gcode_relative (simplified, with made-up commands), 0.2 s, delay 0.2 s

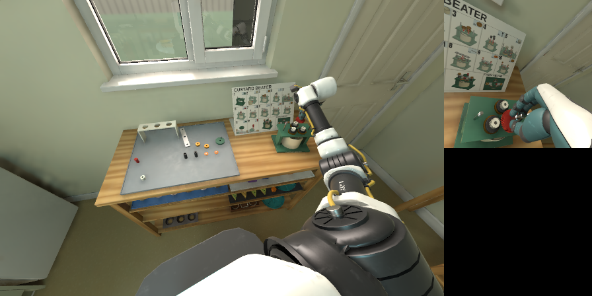R 461 -682 1079, 0 1 -100, 60 -80 -1, 3, tips 15 37 124, 24 55 125, 6 55 125, -10 43 56, -22 42 51. Base. Head -25 48. Camera 63 -40 1542, 61 -28 -74, -42 -91 0

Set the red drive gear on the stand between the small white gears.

G91 G1 X0.8 Y-3.1 Z-17.4 A0.0 B0.0 C0.0 S0.0
